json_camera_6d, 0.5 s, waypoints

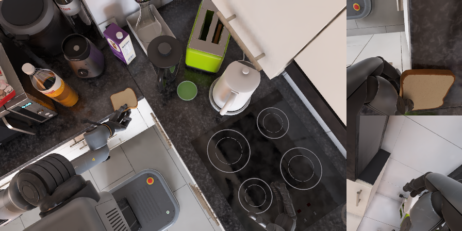R 260 236 685, -58 -81 2, 78 -55 30, 96, tips 17 -13 122, 29 106 124, 6 107 125, -18 107 121. L -214 -32 1117, 46 -81 36, -10 -44 -89, 9, tips 17 -35 123, 25 -61 125, 6 -58 125, -13 -40 65. Camera 1100, -1 -23 -97
{"right": {"position": [0.260, 0.236, 0.685], "rotation": [0.227, -0.190, -0.955, 0.779, -0.553, 0.295], "gripper": 0.096, "thumb": [0.017, -0.013, 0.122], "index": [0.029, 0.106, 0.124], "middle": [0.006, 0.107, 0.125], "ring": [-0.018, 0.107, 0.121]}, "left": {"position": [-0.214, -0.032, 1.117], "rotation": [-0.881, -0.378, 0.285, -0.097, -0.445, -0.890], "gripper": 0.009, "thumb": [0.017, -0.035, 0.123], "index": [0.025, -0.061, 0.125], "middle": [0.006, -0.058, 0.125], "ring": [-0.013, -0.040, 0.065]}}

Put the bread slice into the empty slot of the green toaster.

{"right": {"position": [0.259, 0.236, 0.685], "rotation": [0.227, -0.191, -0.955, 0.779, -0.553, 0.296], "gripper": 0.096, "thumb": [0.017, -0.013, 0.122], "index": [0.029, 0.106, 0.124], "middle": [0.006, 0.107, 0.125], "ring": [-0.018, 0.107, 0.121]}, "left": {"position": [-0.203, -0.065, 1.076], "rotation": [-0.877, -0.129, 0.462, -0.267, -0.669, -0.694], "gripper": 0.006, "thumb": [0.017, -0.035, 0.124], "index": [0.025, -0.061, 0.124], "middle": [0.006, -0.056, 0.125], "ring": [-0.013, -0.040, 0.064]}}
